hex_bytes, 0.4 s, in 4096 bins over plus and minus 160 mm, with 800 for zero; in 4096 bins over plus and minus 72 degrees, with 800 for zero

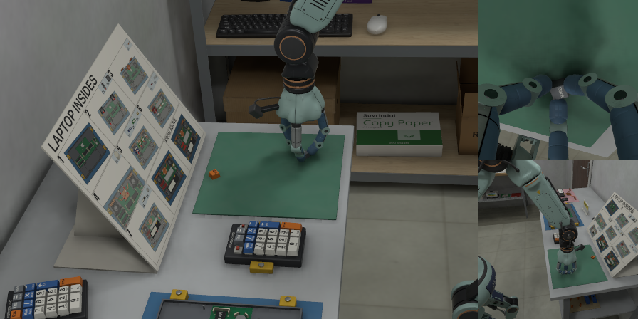R 49 939 1304, 1 100 0, 28 0 96, 15, tips 0 -16 147, 13 7 147, -14 8 147. Base. Camera 960, -5 59 81, 100 8 0

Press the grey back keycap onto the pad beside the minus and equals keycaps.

800800797800800800FED800800800800800800800800800800800800
